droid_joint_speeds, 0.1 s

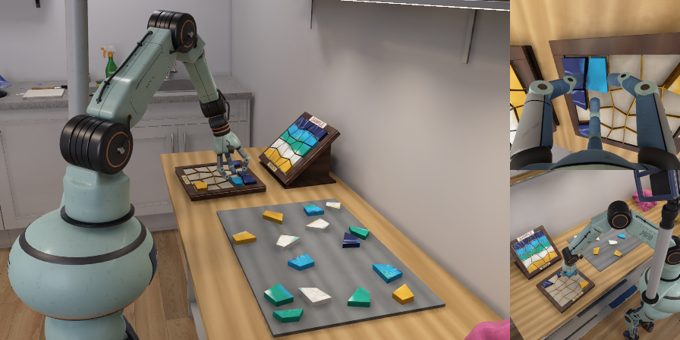R joints -51 44 94 -34 35 -73, 406 408 57, 28 -6 -96, -83 49 -28, 43, tips 0 -30 147, 26 15 147, -26 15 146. Torso joints 312. Base. Camera 49 -1074 654, 26 90 -36, 96 -27 1

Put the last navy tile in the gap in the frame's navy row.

[0.11, -0.18, 0.10, 0.05, 0.09, 0.08, 0.66, 0.000, -0.029, 0.000, 0.029, 0.020, 0.003, -0.029, 0.019, 0.010, 0.000, 0.000, 0.000, 0.00]
